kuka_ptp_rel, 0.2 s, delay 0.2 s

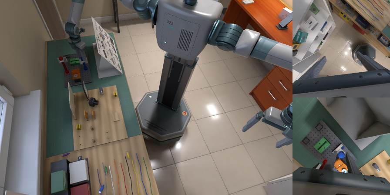R joints 57 104 -99 111 -98 49 -164, 263 -649 900, 0 1 -100, 10 99 1, 37. L joints 145 83 -129 113 102 -103 29, 433 532 1218, 0 0 -100, 0 -100 0, 128. Torso joints 833. Base. Camera 930 214 1928, -49 -23 -84, -48 87 5

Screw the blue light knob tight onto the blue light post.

R: PTP_REL {A1 1.44, A2 0.12, A3 -1.30, A4 0.17, A5 -0.87, A6 0.01, A7 11.76}
R: GRIP(21.4)
